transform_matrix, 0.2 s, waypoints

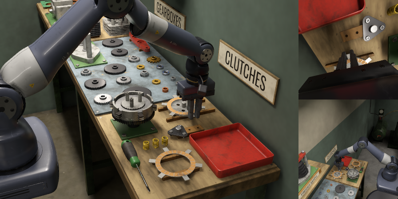R 631 46 30, -1 0 -100, -100 1 1, 13. Base. Camera 83 -880 715, 33 79 -51, 92 -39 0
matrix: -0.015 -1.000 -0.011 0.631 -1.000 0.015 -0.004 0.046 0.004 0.011 -1.000 0.030; gripper: 0.013
base: 0.000 0.000 0.000

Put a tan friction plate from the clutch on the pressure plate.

matrix: -0.010 -1.000 -0.009 0.631 -1.000 0.010 -0.004 0.046 0.004 0.009 -1.000 0.029; gripper: 0.000
